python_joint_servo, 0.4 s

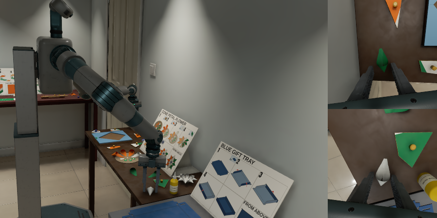R joints 48 75 -90 94 -112 57 -37, 410 -595 17, -5 -11 -99, 91 -42 0, 47. L joints 33 31 -33 85 39 -95 126, 638 322 59, 9 2 -100, -98 -19 -9, 47. Torso joints 832. Camera -122 -1799 758, 42 87 -25, 91 -41 7
right.servo_j([0.839, 1.313, -1.566, 1.647, -1.951, 0.987, -0.647])
right.gripper.move(0.047)
left.servo_j([0.577, 0.537, -0.575, 1.489, 0.674, -1.659, 2.202])
left.gripper.move(0.047)
torso.move(0.832)

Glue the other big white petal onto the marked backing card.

right.servo_j([0.843, 1.323, -1.560, 1.655, -1.940, 0.989, -0.651])
right.gripper.move(0.032)
